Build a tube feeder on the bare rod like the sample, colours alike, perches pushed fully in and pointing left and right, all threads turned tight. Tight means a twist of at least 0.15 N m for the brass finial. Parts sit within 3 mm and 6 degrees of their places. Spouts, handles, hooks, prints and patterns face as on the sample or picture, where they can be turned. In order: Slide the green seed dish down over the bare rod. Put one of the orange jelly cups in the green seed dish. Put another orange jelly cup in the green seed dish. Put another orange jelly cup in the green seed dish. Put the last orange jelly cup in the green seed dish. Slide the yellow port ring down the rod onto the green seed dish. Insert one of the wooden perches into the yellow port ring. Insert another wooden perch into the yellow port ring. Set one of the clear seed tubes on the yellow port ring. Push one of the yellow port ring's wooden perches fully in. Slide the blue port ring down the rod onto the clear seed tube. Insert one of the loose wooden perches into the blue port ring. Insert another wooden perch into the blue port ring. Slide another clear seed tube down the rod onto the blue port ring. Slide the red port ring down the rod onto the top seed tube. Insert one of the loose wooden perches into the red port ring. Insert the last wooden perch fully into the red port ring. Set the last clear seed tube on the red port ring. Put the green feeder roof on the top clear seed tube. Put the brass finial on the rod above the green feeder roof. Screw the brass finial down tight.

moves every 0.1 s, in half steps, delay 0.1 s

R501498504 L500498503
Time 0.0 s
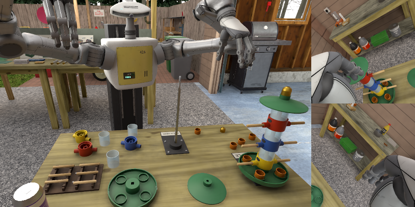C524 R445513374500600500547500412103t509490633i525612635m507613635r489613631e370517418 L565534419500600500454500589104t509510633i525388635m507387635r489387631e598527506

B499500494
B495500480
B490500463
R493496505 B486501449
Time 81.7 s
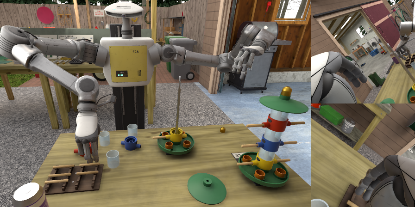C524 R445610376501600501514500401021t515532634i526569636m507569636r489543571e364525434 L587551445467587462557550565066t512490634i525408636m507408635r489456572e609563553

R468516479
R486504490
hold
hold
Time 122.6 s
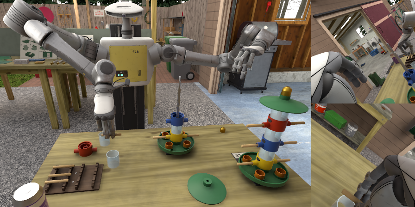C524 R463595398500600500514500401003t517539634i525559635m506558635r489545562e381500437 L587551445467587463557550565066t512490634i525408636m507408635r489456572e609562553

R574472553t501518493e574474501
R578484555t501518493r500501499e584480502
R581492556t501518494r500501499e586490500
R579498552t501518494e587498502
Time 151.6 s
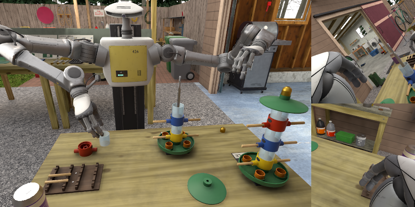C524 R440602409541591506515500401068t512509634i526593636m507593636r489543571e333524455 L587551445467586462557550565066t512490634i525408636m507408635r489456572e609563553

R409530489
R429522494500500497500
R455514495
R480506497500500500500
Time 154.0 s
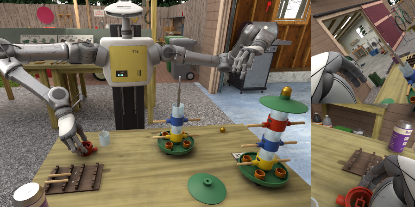C524 R427622407542591506515500401050t513515634i526580636m507581635r489543571e328536457 L587551445467587463557550565066t512490634i525408636m507408635r489456572e609563553

R532438507t502522497i499493498m499489498r500500497e518456487
R554424511t502529494i499488497m499486496
R570418512t502527494r500500497
R574418511t502527494i499486498m500486496r500500497
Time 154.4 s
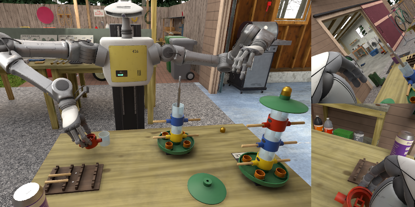C524 R436608408542591506515500401045t513518634i526580635m507580635r489543568e334527453 L587551445467587462557550565066t512490634i525408636m507408635r489456572e609562553

R574418511t502527494r500500497e556446468
R572418513t502527494r500500497e558442471
R572418513t502527494i498487497r500501497e560442475
R572418513t502527494r500501497e563442478
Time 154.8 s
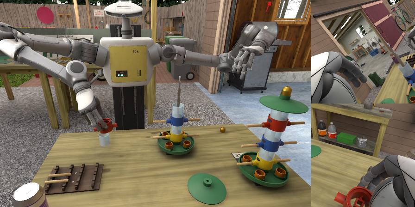C524 R453591411542591506515500401045t513518634i526579636m507579635r489543564e346515447 L587551445467587463557550565066t512490634i525408636m507408635r489456572e609562553

R572418513t502527494e564440484
R572416513t502527494r500501498e565440488
R571416514t502527494e566440493
R570416512t502527494r500501499e568440499
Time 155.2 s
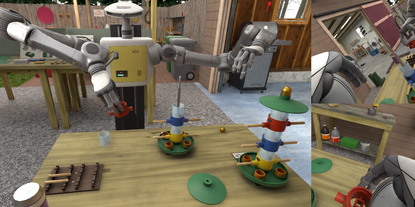C524 R471571413542591507515500401045t513518634i526579636m507579635r489545561e360501444 L587551445467587463557550565066t512490634i525408636m507408635r489456572e609562553

R570418512t502527494r500502499e568442503
R571418511499502498500t502527494e571444506
R571418511t502527494
R571418514t502527494
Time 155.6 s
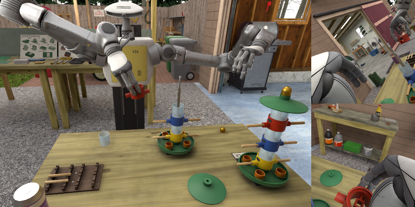C524 R487553415542591506514500401045t513518634i526579636m507579635r489547560e374489446 L587551445467587463557550565066t512490634i525408636m507408635r489456572e609562553

R571420514t502527494
R570426512t502527494e572458515
R570440512t502527494e574466514
R571462514t502527494e575482506
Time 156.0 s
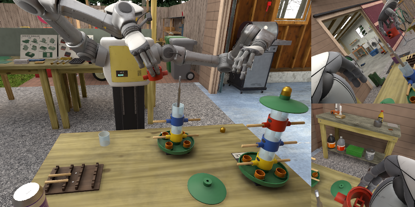C524 R501539417542591506514500401045t513518634i526579636m507579635r489547560e389480449 L587551445467587463557550565066t512490634i525408636m507408635r489456572e609562553

R572482513t502527494e576494500
R572496513t502527494e578500499
R560506512t502527494
R535518507t502527494
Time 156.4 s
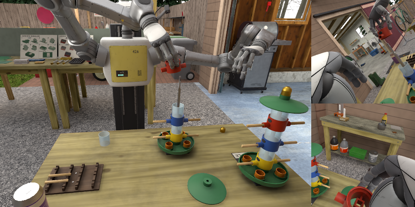C524 R518536419542591506514500401045t513518634i526579636m507579635r489547560e404479449 L587551445467587463557550565066t512490634i525408636m507408635r489456572e609562553

R514520502t502527494
R501510502t502527494
Rt502527494
Rt502527494
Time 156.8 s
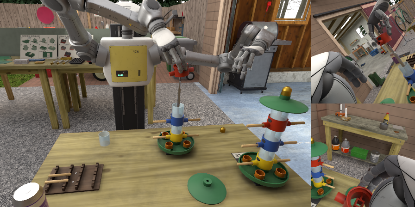C524 R521540420542591506514500401045t513518634i526579636m507579635r489547560e407480448 L587551445467587463557550565066t512490634i525408636m507408635r489456572e609562553

Rt502527494
R498498501498500504500t502527494
R498496501496498512500t502527494
R501494502494498519500t502527494
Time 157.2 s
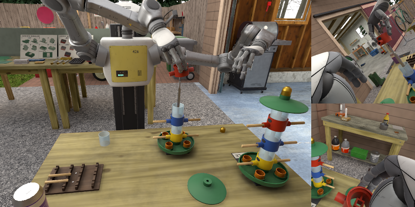C524 R521540420540592505514499401045t513518634i526579636m507579635r489547560e409479449 L587551445467587463557550565066t512490634i525408636m507408635r489456572e609562553

R502494503493498522500t502527494
R501496504493498517500t502527494
Rt502527494
R496498501500500503500t502527494
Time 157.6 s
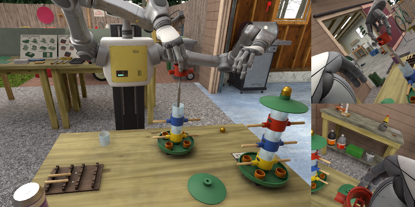C524 R522539420527596501516497401045t513518634i526579636m507579635r489547560e414477452 L587551445467587462557550565066t512490634i525408636m507408635r489456572e609562553

R496498501t501527494
Rt501527494
R500498503500502500500t501527494
R498500501501504504500t501527494
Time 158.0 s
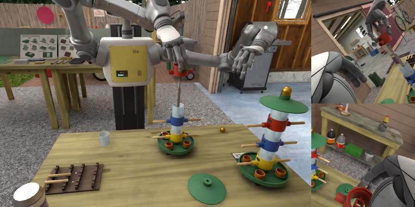C524 R522539420526596502516497401045t513518634i526579636m507579635r489547560e415477452 L587551445467587463557550565066t512490634i525408636m507408635r489456572e609562553

R498508501502502506500t501527494
R498516501501502504500t501527494e517504500
R498528501t501527494e515508497
R497536502500500500500t501527494e510514490
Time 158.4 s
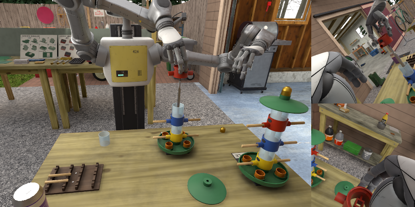C524 R522542419523597502514499401045t513518634i526579636m507579635r489547560e417478452 L587551445467587463557550565066t512490634i525408636m507408635r489456572e609562553

R497544502t501527494e510518486
R497548502t501527494e511522485
R497558502t501527494e513528481
R497572500t501527494e515536477
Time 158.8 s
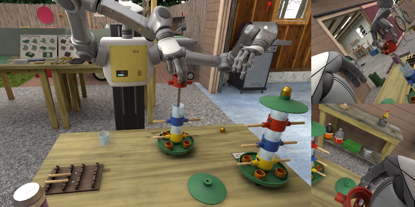C524 R522553420523597502514499401045t513518634i526579636m507579635r489547560e419482449 L587551445467587463557550565066t512490634i525408636m507408635r489456572e609562553

R498576501t501527494e519540475
R497566502t501527494e517536478
R497550502t501527494m500486495e513528484
R497534502t501527494
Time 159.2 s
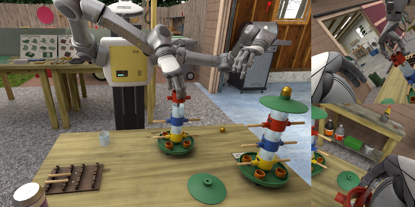C524 R522568420523597502514499401045t513518634i526579635m507579635r489547560e421489445 L587551445467587463557550565066t512490634i525408636m507408635r489456572e609562553

R500518503t501527494
R498506501t501527494
Rt501527494m499486496
Rt501528494
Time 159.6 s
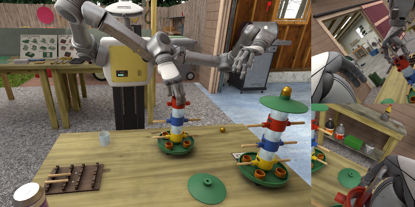C524 R522572420523597502514499401045t513517634i526579635m507579635r489547560e422490444 L587551445467587462557550565066t512490634i525408636m507408635r489456572e609562553

Rt501527494
Rt500515498i499493499m500492498
R497500502t500501500i500499500m500499500
Rt500499500i500501500m500501500
hold
R498498501i500501500m500501500
Rt500499500i500501500
Rt499496500i500504500m500504500
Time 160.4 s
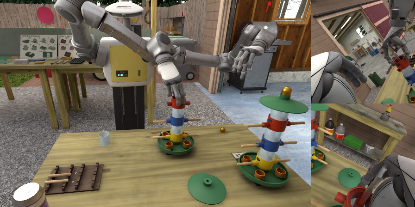C524 R522572420523597502514499401050t513515634i526581636m507581635r489547560e422490444 L587551445467587462557550565066t512490634i525408636m507408635r489456572e609562553

R497498502t499493500i500509500m500510500r500498505
R491488501i500510500m500510500r500497507
R482474498t500498500r500497507
R458472496r500499506
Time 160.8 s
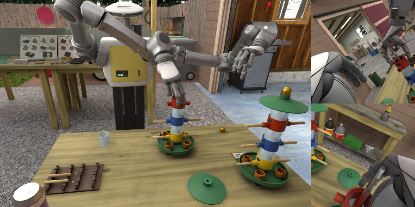C524 R520570419523597502514499401066t512509634i526591636m507591635r489544567e420489444 L587551445467587463557550565066t512490634i525408636m507408635r489456572e609562553

R429482489t500501500i499500500m500499500r500500505e439486497
R412498476504500502500t501504500i500496500m500496500r500500503e428494492
R414514465508498504500t501507500i500492500m500492500e430508488
R417530456507498507500t502510500i500490500m500490500e437518483
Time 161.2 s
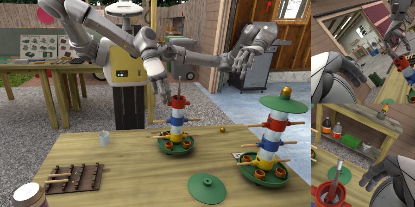C524 R504569415522597505515501401058t512513634i526588636m507588635r489544571e404487443 L587551445467587462557550565066t512490634i525408636m507408635r489456572e609562553

R419538452509500509500t502511500i500490500m500490500e444524483
R421538450510500507500t502510500i500490500m500490500e448524485
R421538450510498507500t502510500i500489500m500489500e450524489
R419538452509498509500t501509500i500494500m500495500e453524489
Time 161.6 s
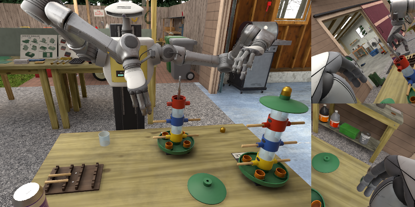C524 R486578404516598512516509402032t514526634i526574636m507574635r489544572e391492440 L587551445467587462557550565066t512490634i525408636m507408635r489456572e609562553

R419540452510500507500t500503500i500495500m500495500e457526491
R421540450510500507500t501503500e460526492
R420540449509500509500t500503499i500496499m500497499r500500499e465526493
R421538450507498507500t501512497i499493498m499494498r500500497e468524493
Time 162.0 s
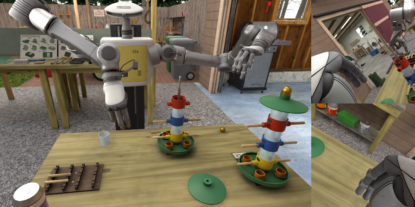C524 R469587393510597520515518403021t515531634i526569635m507569635r489544571e381497439 L587551445467587462557550565066t512490634i525408636m507408635r489456572e609562553

R421538450509498506500t500499500i499500500m499500500r500499500
R419540452510500507500t500504500i500499500m500498500r500500499
R421540450509500509500t499495502i501504501m501503501r500500502
R421540450509500509500
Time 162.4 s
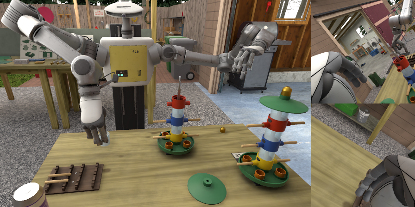C524 R449597381504596528515527405017t516534634i526568635m507568635r489543571e374503437 L587551445467587462557550565066t512490634i525408636m507408635r489456572e609562553

R421540450509500509500r500500501e489530491
R421538450507498507500t500499500m500501500e493530490
R421538450507498507500
R419540452509500509500
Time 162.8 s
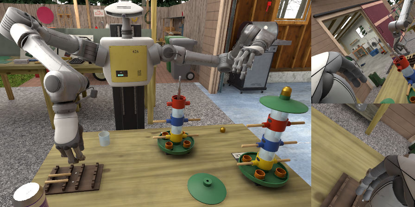C524 R434605372500594534515534407021t515532634i526569635m507569635r489543571e371510436 L587551445467587462557550565066t512490634i525408636m507408635r489456572e609563553

R421540450509500509500
R433534457507498507500
R449524470505498504500
R470514485502500503500e510516493
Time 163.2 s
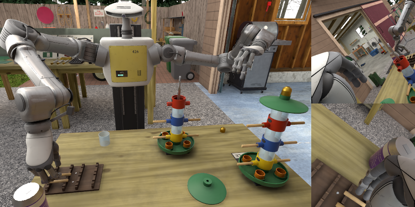C524 R420612363495591540514541410021t515532634i526569635m507569635r489543571e370519433 L587551445467587463557550565066t512490634i525408636m507408635r489456572e609563553

R487504495
hold
hold
R500502503
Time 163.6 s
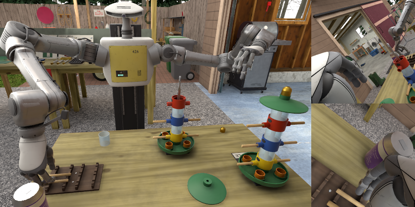C524 R418613362494591540513541410021t515532634i526569635m507569635r489543571e371519433 L587551445467587462557550565066t512490634i525408636m507408635r489456572e609563553

R504518502
R508534501
R507538503
R500532503t500502500i500498500m500499500
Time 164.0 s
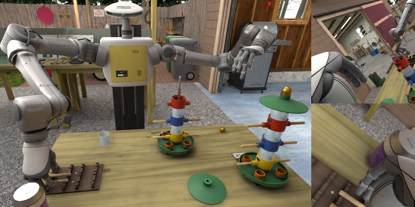C524 R419619362494591541513541410021t515532634i526569635m507569635r489543571e373523431 L587551445467587463557550565066t512490634i525408636m507408635r489456572e609563553

R498520501t501506500i500495500m500495500
R498512501i500495500
Rt501505500i500494500m500495500
Rt501505500i500494500m500495500
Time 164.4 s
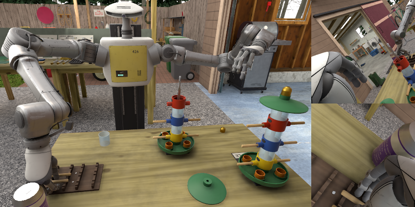C524 R419623362494591540513541410010t516537635i526564636m507564635r489543571e373525431 L587551445467587462557550565066t512490634i525408636m507408635r489456572e609563553

Rt500500499i500494500m500495500
Rt500499500i500494500m500495500
Rt500502500i499498500m499500500
Rt501511497i499497498m499498498r500500499
